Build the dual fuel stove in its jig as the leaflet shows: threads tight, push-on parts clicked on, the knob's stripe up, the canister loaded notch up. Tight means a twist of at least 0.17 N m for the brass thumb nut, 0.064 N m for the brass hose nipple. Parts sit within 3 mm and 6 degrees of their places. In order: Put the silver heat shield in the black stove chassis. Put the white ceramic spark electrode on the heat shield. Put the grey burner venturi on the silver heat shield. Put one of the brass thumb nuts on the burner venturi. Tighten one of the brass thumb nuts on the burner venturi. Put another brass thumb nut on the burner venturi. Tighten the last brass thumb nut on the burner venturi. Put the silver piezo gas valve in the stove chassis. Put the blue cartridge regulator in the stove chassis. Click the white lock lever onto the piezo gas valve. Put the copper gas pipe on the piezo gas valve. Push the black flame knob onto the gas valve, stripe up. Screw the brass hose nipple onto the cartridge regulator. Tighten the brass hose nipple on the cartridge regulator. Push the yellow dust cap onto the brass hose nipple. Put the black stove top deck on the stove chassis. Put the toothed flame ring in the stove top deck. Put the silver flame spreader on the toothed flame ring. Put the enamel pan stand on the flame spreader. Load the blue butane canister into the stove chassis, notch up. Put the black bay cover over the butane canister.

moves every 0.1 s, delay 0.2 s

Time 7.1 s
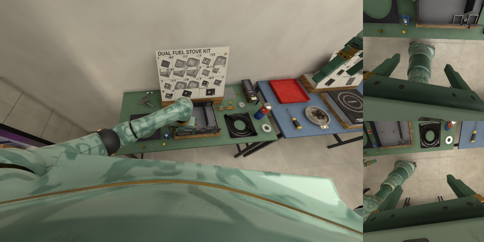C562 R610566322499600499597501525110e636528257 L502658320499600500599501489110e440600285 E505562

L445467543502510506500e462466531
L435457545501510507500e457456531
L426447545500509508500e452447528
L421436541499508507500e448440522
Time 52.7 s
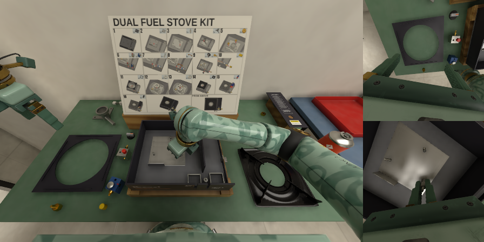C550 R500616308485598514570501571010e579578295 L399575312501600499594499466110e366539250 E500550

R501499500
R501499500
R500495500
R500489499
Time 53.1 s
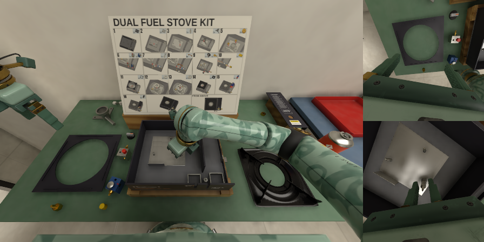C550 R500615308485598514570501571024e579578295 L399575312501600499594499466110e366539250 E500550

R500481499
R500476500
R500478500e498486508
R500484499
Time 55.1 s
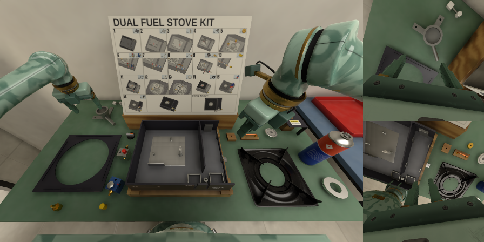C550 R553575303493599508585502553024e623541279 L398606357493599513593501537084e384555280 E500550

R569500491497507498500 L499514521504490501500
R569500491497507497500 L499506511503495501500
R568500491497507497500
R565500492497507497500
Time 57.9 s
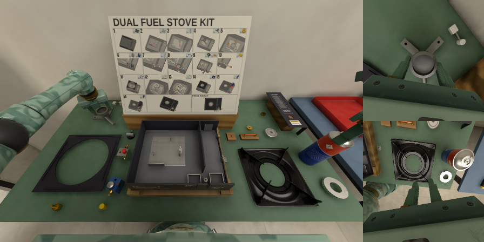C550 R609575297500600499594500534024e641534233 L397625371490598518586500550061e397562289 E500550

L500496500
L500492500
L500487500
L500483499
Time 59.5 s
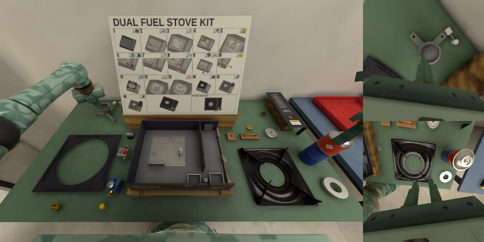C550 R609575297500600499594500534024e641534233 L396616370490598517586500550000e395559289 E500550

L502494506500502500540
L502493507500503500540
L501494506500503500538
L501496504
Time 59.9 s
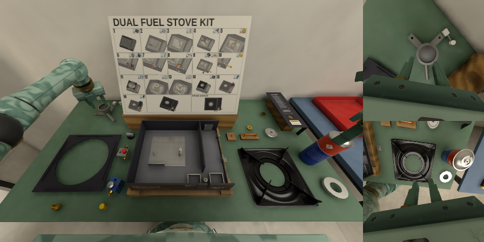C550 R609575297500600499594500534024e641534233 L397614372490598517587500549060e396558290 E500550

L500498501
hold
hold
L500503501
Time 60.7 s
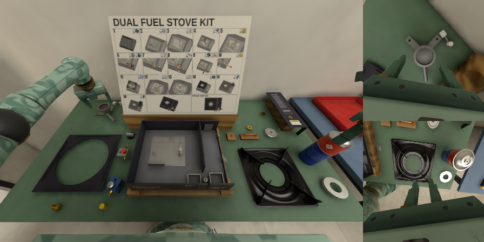C550 R609575297500600499594500534024e641534233 L397617375491598517588500547084e401558293 E500550

L498517504
L499512503
L500507502
hold
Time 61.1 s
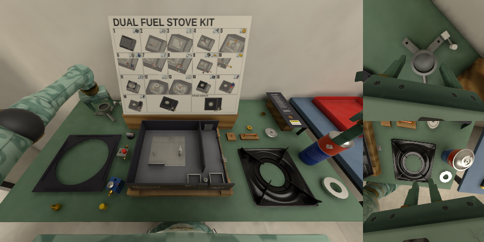C550 R609575297500600499594500534024e641534233 L396623377491598517588500547084e405559295 E500550

hold
hold
L499499499500500501460
L499499499500500501460
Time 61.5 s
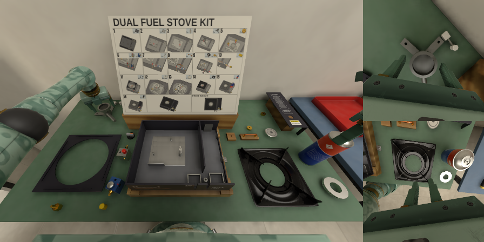C550 R609575297500600499594500534024e641534233 L396625377491598518588500547084e407560296 E500550

L500500500500500500460
L500500500500500500490
L500500500500500500490
L500499500500501500490
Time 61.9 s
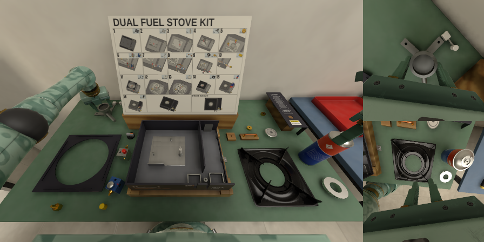C550 R609575297500600499594500534024e640534233 L396625377490598518588501547061e406560296 E500550

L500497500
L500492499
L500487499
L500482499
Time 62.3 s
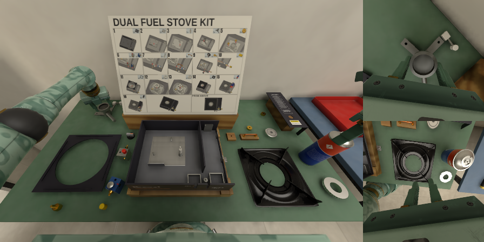C550 R609575297500600499594500534024e641534233 L396624377490598518589501546061e406560296 E500550

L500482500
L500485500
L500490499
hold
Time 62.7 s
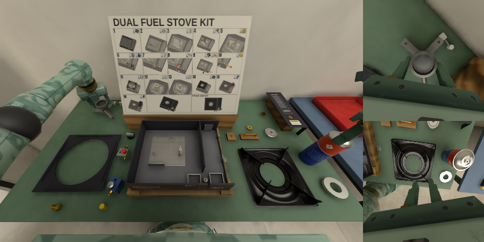C550 R609575297500600499594500534024e641534233 L396618377490598518589501546062e404558295 E500550

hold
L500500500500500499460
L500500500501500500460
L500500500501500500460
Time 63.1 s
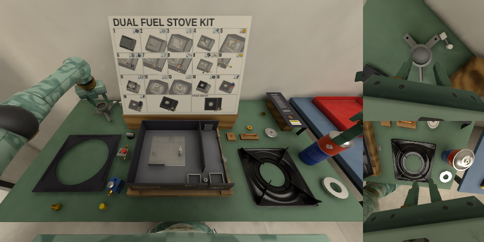C550 R609575297500600499594500534024e641534233 L396616377490598518589501546051e403557295 E500550

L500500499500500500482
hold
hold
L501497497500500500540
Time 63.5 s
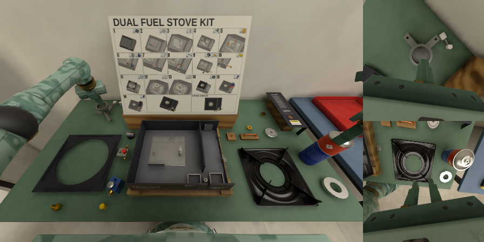C550 R609575297500600499594500534024e641534233 L396616377490598518589500546000e403557295 E500550

L502494495500500500540
L502493494500500499540
L502493495499500499540
L502496497499500500526
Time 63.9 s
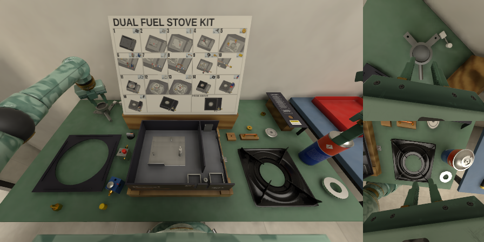C550 R609575297500600499594500534024e641534233 L397615376490598518589500546054e401557294 E500550

L501498499
hold
hold
L497501501500502500500
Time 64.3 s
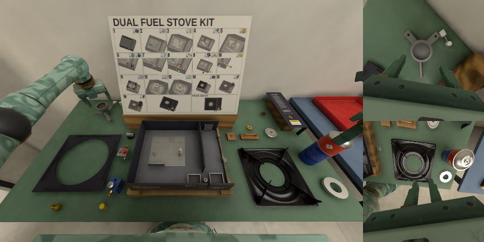C550 R609575297500600499594501534024e640534233 L397613375491598517589500546084e400557293 E500550

L494505504501504500500
L492512506501506500500
L491518507500506500500
L492520507500504500500
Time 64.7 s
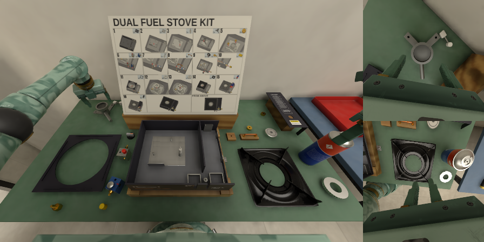C550 R609575297500600499594500534024e641534233 L396615376491598518590500543084e401557293 E500550

L495520506501502500500
L498514503501501500500
L499508501
L500503501
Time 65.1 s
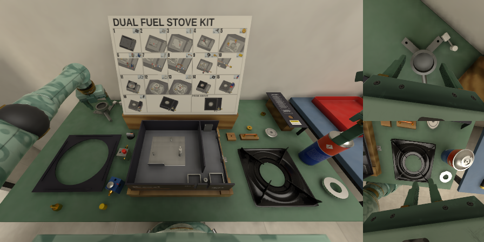C550 R609575297500600499594500534024e640534233 L393623379493598519593499538084e408558297 E500550

hold
hold
hold
hold
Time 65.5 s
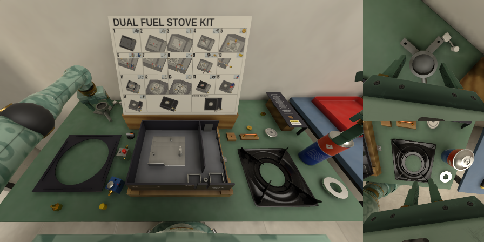C550 R609575297500600499594500534024e641534233 L393625379493598519593499538084e410558298 E500550

L499499500500500500460
L500499500500500500460
L500499500500500500460
L500500499500500500490
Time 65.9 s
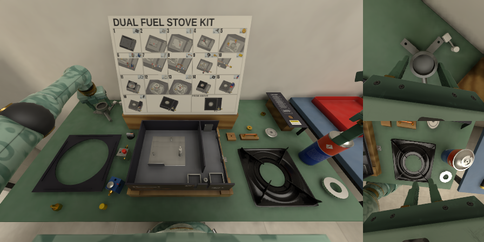C550 R609575297500600499594500534024e641534233 L393625379493598519593500538061e411558299 E500550

L500499499500500500490
L500499500500500500490
L500498500
L500494500
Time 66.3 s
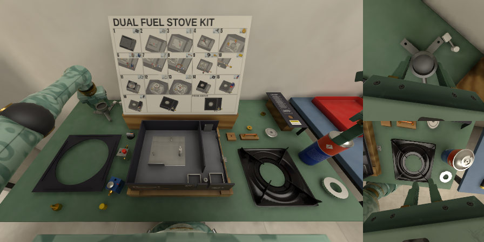C550 R609575297500600499594500534024e641534233 L393625379493598519593500538061e411558299 E500550

L500490499
L500485499
L500482499
L500483500
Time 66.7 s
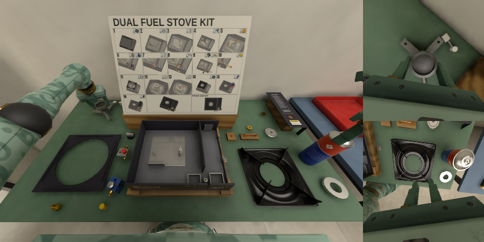C550 R609575297500600499594500534024e641534233 L393622379493598519593500538061e409557298 E500550

L500487499
L500493499
hold
L500499500
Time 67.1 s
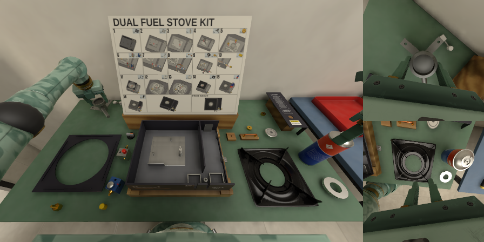C550 R609575297500600499594500534024e641534233 L393616379493598519593500538061e406556297 E500550

hold
hold
L500496491
L500493480
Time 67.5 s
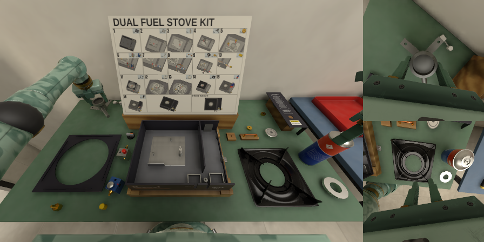C550 R609575297500600499594500534024e641534233 L393616379493598519593500538061e406556297 E500550

L498489465
L499487456e451502459
L500488459
L501492470
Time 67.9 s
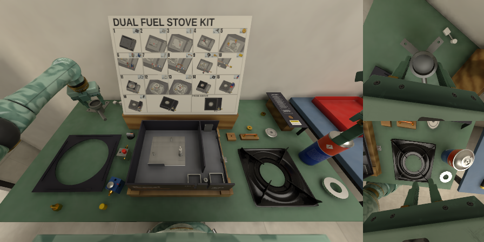C550 R609575297500600499594501534024e641534233 L393612367492598520593500538061e389559284 E500550

L501495484
hold
hold
hold
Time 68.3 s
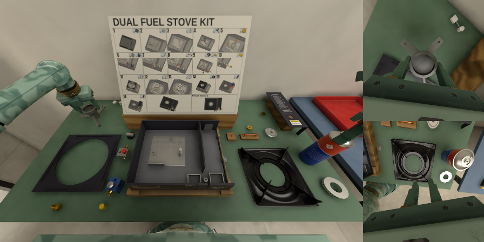C550 R609575297500600499594501534024e641534233 L393610359493598519593499538061e383558277 E500550

hold
hold
hold
hold
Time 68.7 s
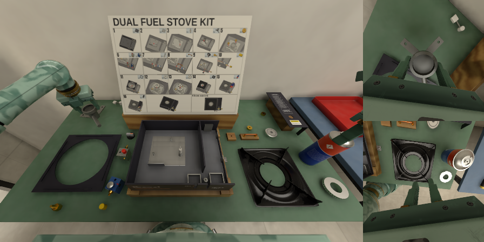C550 R609575297500600499594500534024e641534233 L393610359493598519593500538061e383557277 E500550

L499498499
hold
hold
hold
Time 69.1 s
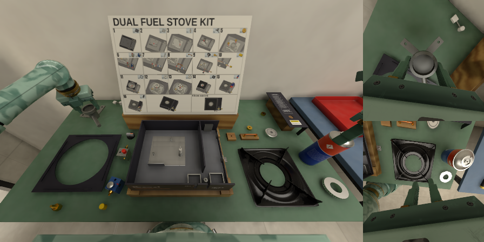C550 R609575297500600499594500534024e641534233 L393609359493598519593500538061e383557277 E500550

B499498504
B497494515
B494487530
B492480545
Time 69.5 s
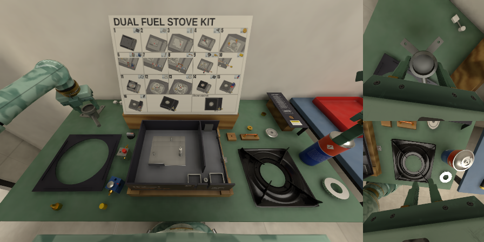C550 R609575297500600499594500534024e641534232 L393610359493598519593500538061e383557278 E500550

L501499499 B490474557
B488471566
B488469571
B488468572
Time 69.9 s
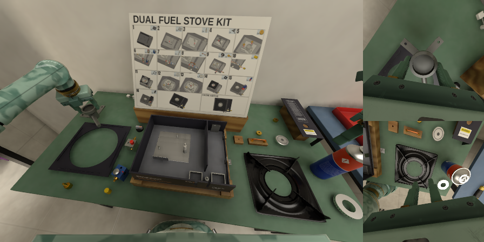C550 R609575297500600499594500534024e640534230 L393610359493598519593499538061e383557281 E500550

L500499500 B488469570
B489473560
B491478549
B493484536
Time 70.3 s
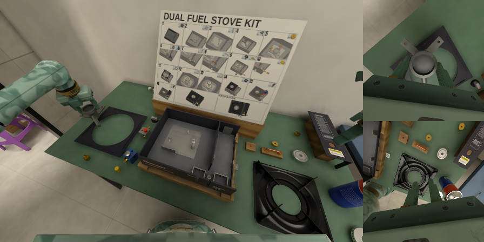C550 R609575297500600499594501534024e639534231 L393609359493598519593499538061e383557281 E500550

B496492519
hold
hold
hold
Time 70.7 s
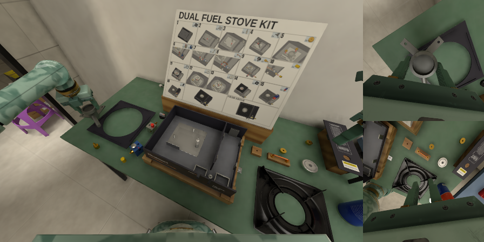C550 R609575297500600499594501534024e640534233 L393609359493598519593499538061e383557278 E500550

hold
hold
hold
L501498499
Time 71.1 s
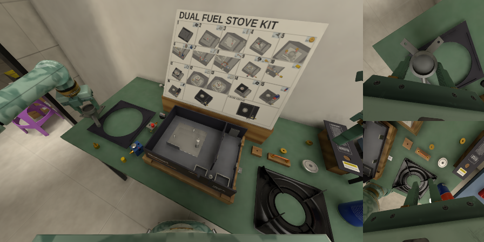C550 R609575297500600499594500534024e641534233 L393609359493598519593500538061e383557277 E500550

L507494497
L515487494500501500500
L528478491500502500500
L538470487500503500500
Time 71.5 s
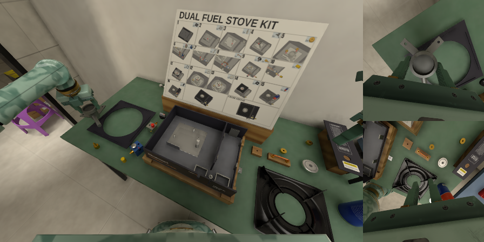C550 R609575297500600499594500534024e641534233 L395608358493598519593500538061e383557277 E500550

L546465485499504500500
L550462484499504499500
L553465483499504499500
L555469482500504500500
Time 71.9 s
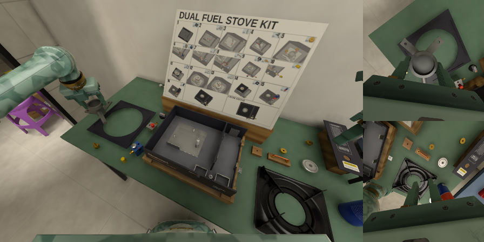C550 R609575297500600499594500534024e641534233 L414593352494598519595500533061e382552279 E500550

L557477481500504500500
L560485481499504500500
L562493480499504500500
L562497480499504499500
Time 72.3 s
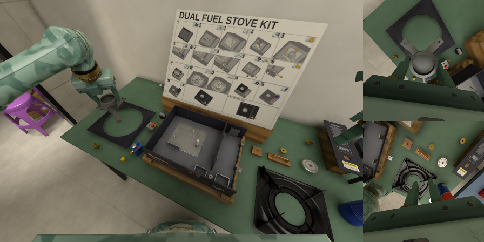C550 R609575297500600499594500534024e641534233 L434584346494598520596500528061e386547284 E500550

L562498480500504499500
L563499480500504499500e537495525
L563499480500504500500e540496524
L563500479500504500500e545495523
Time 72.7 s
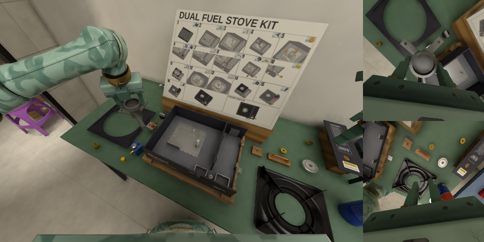C550 R609575297500600499594500534024e641534233 L460583337496598520597500523061e397543294 E500550

L562499479500504499500
L561502480500504499500
L556510482500505499500
L550520484500505499500e543514508
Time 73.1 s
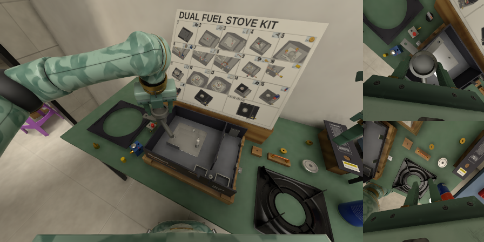C550 R609575297500600499594500534024e640534233 L486583329496598519598500517061e415540303 E500550

L538532488500504499500e533528503
L526540491500503499500e523535499
L513537495500503500500
L506526498
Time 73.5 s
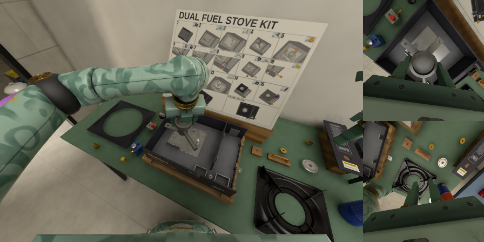C550 R609575297500600499594500534024e640534233 L505593323498598519599500511061e433545307 E500550

L502513499
hold
L499500500
hold
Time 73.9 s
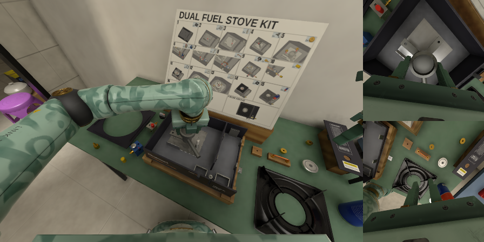C550 R609575297500600499594500534024e640534233 L508603322498598519600500509061e437554306 E500550

hold
hold
L502502500500501499500
L504505501
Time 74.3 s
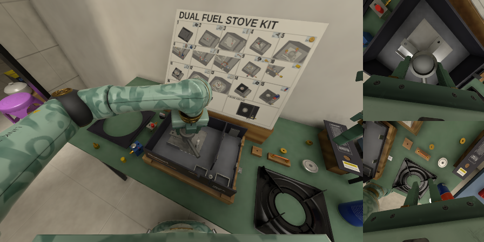C550 R609575297500600499594500534024e640534233 L508603322498598519600500509061e436554306 E500550

L504506500
L501506500
L500508500
L499511500
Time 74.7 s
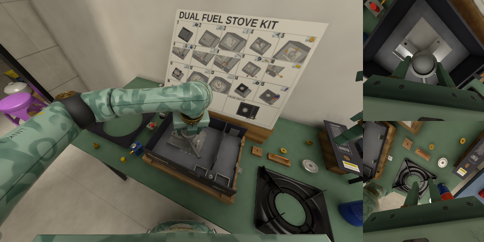C550 R609575297500600499594500534024e640534233 L509605322499598519600499508061e437556305 E500550

L500512499
L500510499
L500506499
hold
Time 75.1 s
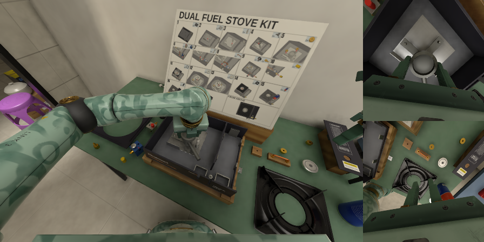C550 R609575297500600499594500534024e640534233 L509610322499598519600499508061e437559304 E500550

L500501500
hold
hold
L500500500500500500510
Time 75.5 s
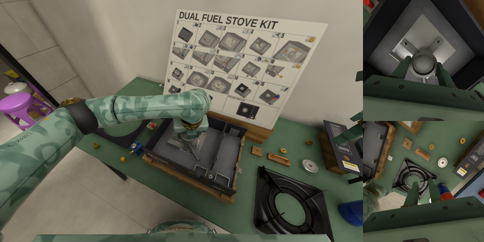C550 R609575297500600500594500534024e641534233 L509611322499598520600499508061e437560305 E500550

L500499500500500500509
L500494500
L500488499e499495501
L499480499e499490502
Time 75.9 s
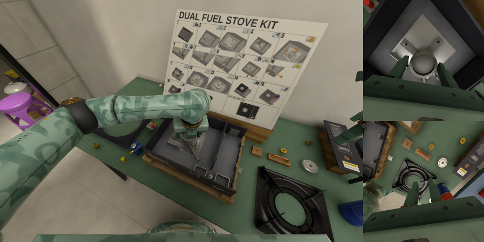C550 R609575297500600499594501534024e640534233 L509611322499598519600500508070e437560304 E500550

L499476499
L500479500
L500485500
L500491500
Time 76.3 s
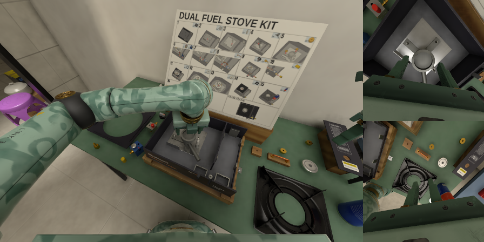C550 R609575297500600499594500534024e641534233 L509603322499598520600499508070e437556306 E500550

hold
hold
hold
R501503501500495500522 L492498498500501500500
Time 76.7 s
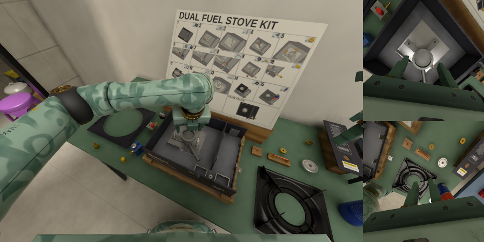C550 R609575297500600499594500534024e640534233 L509600323499598520600499508070e437552306 E500550

R501508503500489500500 L482496495499502500500
R502515506500481500500 L467493492498504500500
R503521509500474500500 L456491489498505500500e456496493
R504526511500470500500 L447489488497505501500e448496489
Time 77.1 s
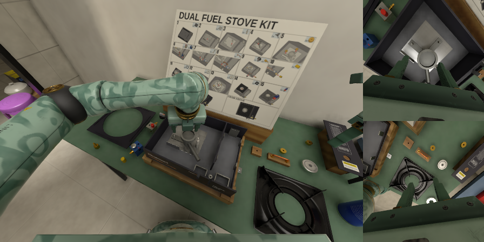C550 R609577298500600499590501544046e640535233 L504599321499598519600499506070e434552306 E500550

R505527511501468500500 L443488486497506501500e446494484
R505528512501466500500 L440487486497506501500e443493478
R505527512501465500500 L440487485496506501500e444493472
R505527511501466499500 L440488485496506501500e447493467
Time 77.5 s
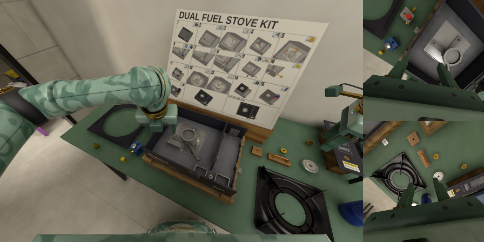C550 R611590303499600499557501582046e640537236 L479593315501599516600499497070e407549299 E500550

R505527511501466499500 L441488486496506502500e448492463
R505528512500466500500 L441488486496506502500e452492459
R505528512500466500500 L441487486496506501500e456492454
R505528512501466500500 L440487485496506501500
